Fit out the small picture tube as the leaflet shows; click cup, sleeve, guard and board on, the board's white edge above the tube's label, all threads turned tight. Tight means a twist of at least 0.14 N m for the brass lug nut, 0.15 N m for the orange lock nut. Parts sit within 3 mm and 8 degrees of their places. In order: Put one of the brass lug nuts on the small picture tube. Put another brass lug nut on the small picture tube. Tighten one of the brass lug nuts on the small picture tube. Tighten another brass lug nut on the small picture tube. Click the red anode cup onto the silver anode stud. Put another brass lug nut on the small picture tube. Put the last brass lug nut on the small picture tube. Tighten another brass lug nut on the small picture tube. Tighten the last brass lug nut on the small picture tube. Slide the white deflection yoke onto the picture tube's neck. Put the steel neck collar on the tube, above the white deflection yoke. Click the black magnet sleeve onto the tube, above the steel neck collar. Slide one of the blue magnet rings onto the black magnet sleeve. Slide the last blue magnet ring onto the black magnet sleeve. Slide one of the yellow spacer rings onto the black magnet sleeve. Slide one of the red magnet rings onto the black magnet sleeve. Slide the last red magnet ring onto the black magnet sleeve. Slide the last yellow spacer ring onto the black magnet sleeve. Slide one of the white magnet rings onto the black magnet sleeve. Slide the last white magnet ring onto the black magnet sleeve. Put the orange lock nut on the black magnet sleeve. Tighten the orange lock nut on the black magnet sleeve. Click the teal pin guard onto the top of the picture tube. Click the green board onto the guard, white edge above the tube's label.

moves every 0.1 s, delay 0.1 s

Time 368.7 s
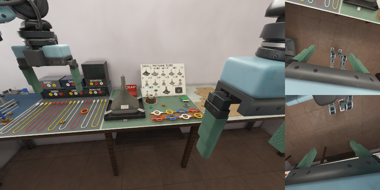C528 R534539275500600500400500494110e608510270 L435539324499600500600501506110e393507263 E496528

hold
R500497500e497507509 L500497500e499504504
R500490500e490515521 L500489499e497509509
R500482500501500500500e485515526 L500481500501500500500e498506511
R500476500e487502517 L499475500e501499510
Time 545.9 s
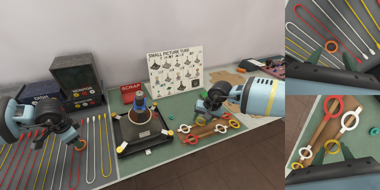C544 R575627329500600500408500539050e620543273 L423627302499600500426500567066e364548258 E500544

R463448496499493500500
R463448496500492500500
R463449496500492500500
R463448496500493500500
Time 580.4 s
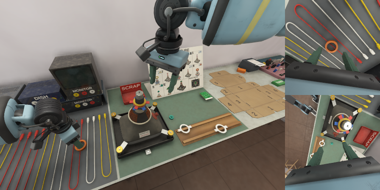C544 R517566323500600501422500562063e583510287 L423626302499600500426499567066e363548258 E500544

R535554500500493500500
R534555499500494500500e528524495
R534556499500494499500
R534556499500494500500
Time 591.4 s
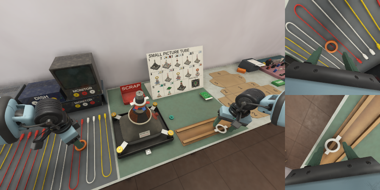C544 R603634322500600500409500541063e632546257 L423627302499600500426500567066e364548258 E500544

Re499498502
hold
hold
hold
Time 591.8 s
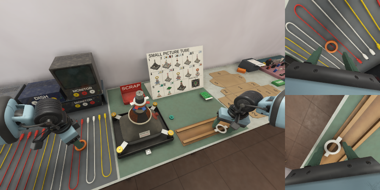C544 R603636322500600500409500541063e632546258 L423627302499600500426500567066e364548258 E500544

R500500501500500501475
hold
hold
hold
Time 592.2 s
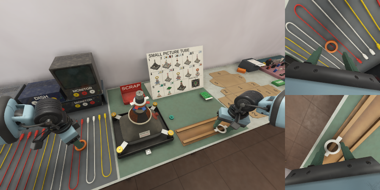C544 R603636322500600501409499541050e632546258 L423627302499600500426500567066e364548258 E500544

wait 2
R499481500500501500500
R495463500500503500500
R481455499500505500500
R466456499499507500500
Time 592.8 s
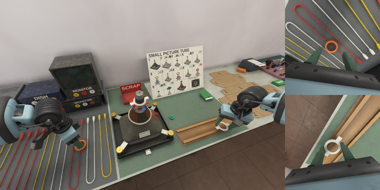C544 R602627322500600501410499543050e633544256 L423627302499600500426500567066e364548258 E500544

R458455500499508499500e491481513
R456456501500508499500e488479516
R456457500500508500500e487479517
R457457499499508501500
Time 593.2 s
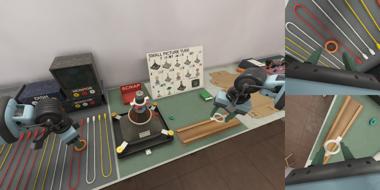C544 R585608322501600501415500553050e630536261 L423627302499600500426500567066e364548258 E500544

R458456500499508501500
R457456500500508500500
R457457500500508500500
R457457500500508500500e473473518
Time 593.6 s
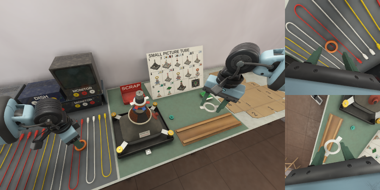C544 R566589322500600500422500563050e622527268 L423626302499600500426500567066e364548258 E500544

R457457500500508500500
R457457500500508500500
R457457500500508500500
R456459501500508500500
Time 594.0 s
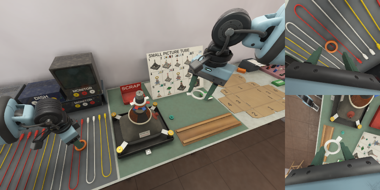C544 R547569322500600501431500572050e610516276 L423627302499600500426500567066e364548258 E500544

R451466500500509501500e459478514
R445476500500509501500e455480513
R442492500500509500500e452487514
R441506500500509500500e450495515
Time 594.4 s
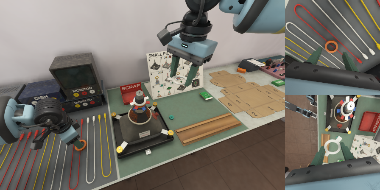C544 R525554322500600500441500581050e592506282 L423627302499600500426499567066e364548258 E500544

R442516500500508500500e451502514
R445520500500508500500e453506512
R457521500500507501500e463508509
R471518500501504501500
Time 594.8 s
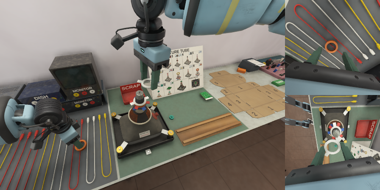C544 R500560322501600500452501588050e570506288 L423627302499600500426500567066e364548258 E500544

R486511500501502501500
R496503501
R500500501500500500500
hold
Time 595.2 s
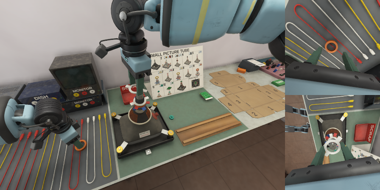C544 R492565322500600501456499590050e563508290 L423627302499600500426500567066e364548258 E500544

hold
hold
hold
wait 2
R506509502
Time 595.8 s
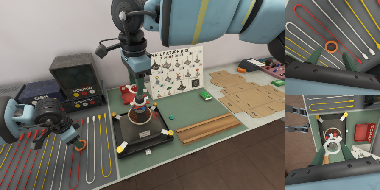C544 R492565322500600501456500590050e563508290 L423627302499600500426500567066e364548258 E500544

R511519504499501500500
R508525503
R503524501
R500521500
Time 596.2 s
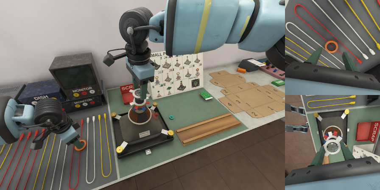C544 R495573323500600500457500590050e565512291 L423627302499600500426500567066e363548258 E500544

R499517500
R500514500
R500512500
R500507500
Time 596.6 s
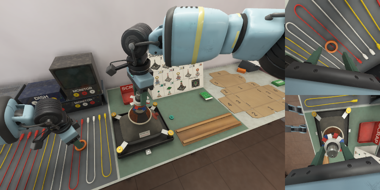C544 R495580323500600500457501590050e566516293 L423627302499600500426500567066e364548258 E500544

hold
hold
R500500500500500500513
hold
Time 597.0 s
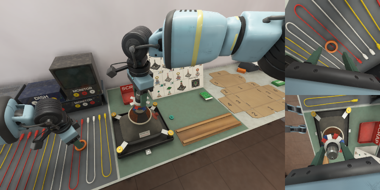C544 R495581323500600500457500590050e566516293 L423627302499600500426500567066e364548258 E500544

hold
hold
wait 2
R500482500
R501465501500500500479e500482493
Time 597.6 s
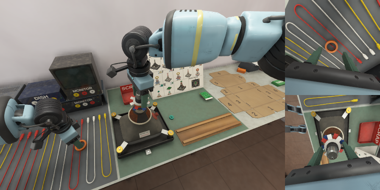C544 R495581323500600500457500590063e566516293 L423627302499600500426500567066e364548258 E500544

R507464503500504500500
R516476506500508500500
R531502512500511500500
R542526518500513500500
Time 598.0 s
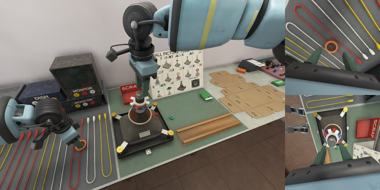C544 R498568325500600500462500593042e568510291 L423627302499600500426500567066e364548258 E500544

R547539519499514500500
R546542518500514500500e531516499
R542545516500514500500
R537548515500514500500
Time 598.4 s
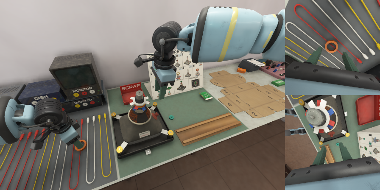C544 R518583332500600500482500598042e582517290 L423627302499600500426500567066e364548258 E500544

R533553514500514499500
R529556512500514499500
R525557510500514500500
R522556509501514500500e504526503
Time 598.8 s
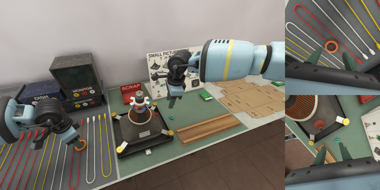C544 R533605338500600499503501600042e589528291 L423627302499600500426500567066e364548258 E500544

R517547507501511500500
R512534505500508500500
R506518502
hold
